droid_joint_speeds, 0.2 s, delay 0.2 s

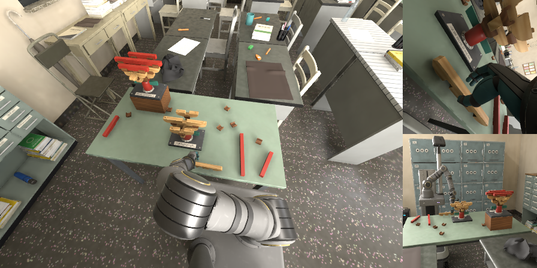R joints -100 45 -34 125 -44 24 111, 289 254 39, 0 -24 -97, 100 0 0, 36, tips 13 16 104, 18 64 105, 4 64 106. Torso joints 584. Base. Head 10 57. Camera 8 172 763, 54 9 -84, 17 -98 0

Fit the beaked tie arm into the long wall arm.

[-0.01, 0.01, 0.00, 0.00, 0.00, -0.01, 0.01, 0.56, 0.000, 0.000, 0.000, 0.000, 0.000, 0.000, 0.000, 0.000, 0.000, 0.000, 0.000, 0.000, 0.00, 0.00, 0.00]
